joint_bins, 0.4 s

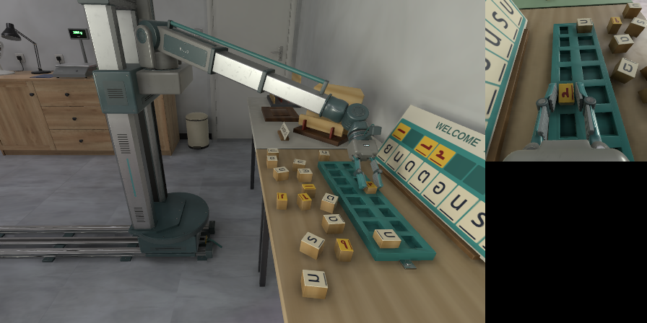R joints 31 75 196 203 124 58 84, 759 -607 45, -2 -80 -60, -100 2 1, 33. Torso joints 695. Base. Camera 372 -1203 421, 3 89 -46, 100 -3 1

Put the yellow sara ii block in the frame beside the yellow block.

132 135 118 118 133 125 115 112 128 128 128 128
